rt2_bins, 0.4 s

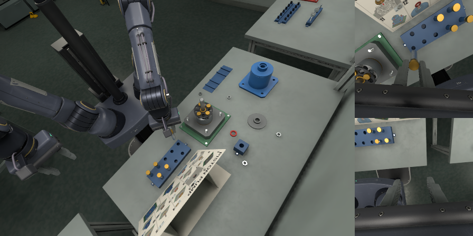R 302 -320 1202, 0 0 -100, 0 -100 0, 50. L 403 -1 1019, 0 0 -100, -60 -80 0, 19. Base. Camera 733 -143 1649, -46 28 -84, 74 65 -19

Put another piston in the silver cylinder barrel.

0 128 128 128 128 128 128 139 141 205 137 127 128 142 234 128 128 128
